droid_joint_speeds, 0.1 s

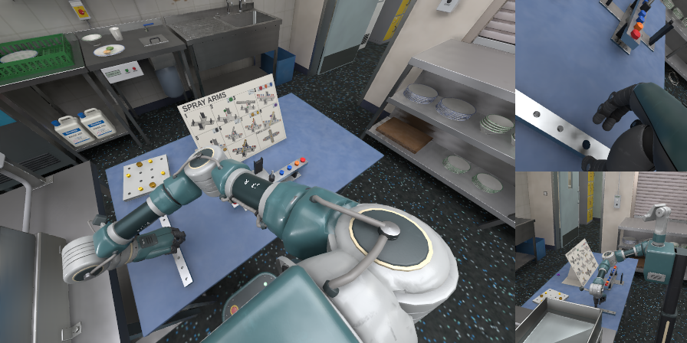R joints 69 -10 -103 79 -107 115 3, 388 119 48, 0 0 -100, 0 -100 0, 39, tips 15 20 124, 23 74 126, 6 74 126, -10 40 66, -22 39 59. Torso joints 800. Base. Head -35 54. Camera 114 -42 651, 48 -33 -81, -57 -82 0

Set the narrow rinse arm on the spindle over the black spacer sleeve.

[-0.26, 0.03, 0.09, -0.08, -0.31, 0.06, -0.09, 0.59, 0.000, 0.000, 0.000, 0.000, 0.000, 0.000, 0.000, 0.000, 0.000, 0.000, 0.000, 0.000, 0.000, 0.000, 0.000, -0.004, 0.000, 0.000, 0.00, 0.00, 0.00]
